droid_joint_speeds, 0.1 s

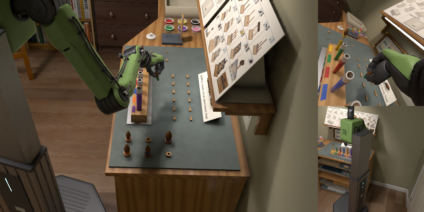R joints -14 36 106 -52 40, 442 -396 996, 14 -17 -97, 92 -34 19, 9, tips 15 35 124, 23 58 126, 7 60 125, -10 42 56. Torso joints 931. Base. Camera -717 -719 1972, 69 18 -70, 29 -96 4

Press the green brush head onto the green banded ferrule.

[0.67, -0.50, 0.07, -0.80, -0.44, 1.00, 0.000, 0.000, 0.000, 0.000, 0.000, 0.000, 0.000, 0.000, 0.000, 0.000, 0.000, 0.000, 0.000, 0.000, 0.000, 0.00]
